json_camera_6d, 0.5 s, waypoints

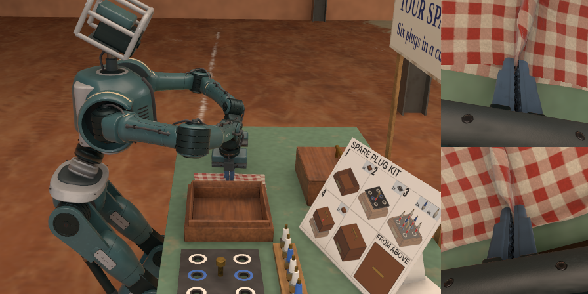R 30 109 1947, 1 77 63, 100 4 -7, 3. L 37 67 2052, -4 99 -15, -100 -3 6, 3. Base. Camera 841, 1 -93 -36
{"right": {"position": [0.030, 0.109, 1.947], "rotation": [0.078, -0.631, 0.772, 0.997, 0.041, -0.068], "gripper": 0.003}, "left": {"position": [0.037, 0.067, 2.052], "rotation": [-0.055, -0.152, -0.987, -0.998, -0.033, 0.060], "gripper": 0.003}, "base": [0.000, 0.000, 0.000]}

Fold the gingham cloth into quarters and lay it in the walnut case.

{"right": {"position": [0.031, 0.082, 1.937], "rotation": [0.079, -0.630, 0.773, 0.997, 0.041, -0.068], "gripper": 0.000}, "left": {"position": [0.038, 0.040, 2.043], "rotation": [-0.053, -0.150, -0.987, -0.998, -0.035, 0.058], "gripper": 0.006}, "base": [0.000, 0.000, 0.000]}
